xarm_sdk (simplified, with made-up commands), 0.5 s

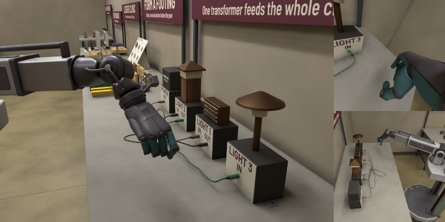R 755 -151 986, 14 12 -98, 64 -77 0, 23, tips 16 19 106, 16 77 105, 7 36 86, -9 32 79, -18 32 70. Base. Camera 827 -756 1309, -10 94 -33, 100 9 -2
arm.set_servo_cartesian([755.0, -150.6, 986.2, 179.8, -10.6, 39.9])
arm.set_gripper_position(208)
arm.move_thumb(16.5, 18.8, 105.9)
arm.move_index(16.5, 77.3, 105.1)
arm.move_middle(6.6, 35.9, 86.2)
arm.move_ring(-8.6, 31.8, 78.6)
arm.move_little(-17.9, 32.3, 70.3)
base.move(0.0, 0.0, 0.0)

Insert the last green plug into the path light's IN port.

arm.set_servo_cartesian([748.7, -153.2, 989.4, 179.7, -10.2, 40.4])
arm.set_gripper_position(206)
arm.move_thumb(16.3, 18.1, 105.6)
arm.move_index(16.5, 77.3, 105.0)
arm.move_ring(-8.4, 31.2, 77.1)
arm.move_little(-17.5, 31.9, 70.1)
base.move(-0.1, 0.0, 0.0)
